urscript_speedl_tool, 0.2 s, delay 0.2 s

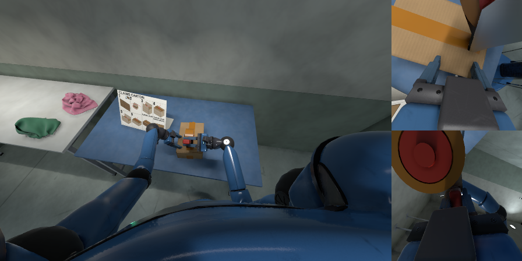R -56 637 357, -96 22 18, -5 49 -87, 26. L -114 808 450, 64 77 5, 8 0 -100, 75. Base. Head -12 56. Camera 931, 0 83 56, 100 0 0

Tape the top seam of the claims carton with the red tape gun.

speedl(in_tool([0.000, 0.000, 0.000, 0.00, 0.00, 0.00]), a=5) # right
rq_move(253) # right
speedl(in_tool([0.001, -0.003, 0.001, 0.00, 0.00, 0.00]), a=5) # left
rq_move(51) # left
set_base([0.000, 0.000, 0.00])
set_head([0.00, 0.00])
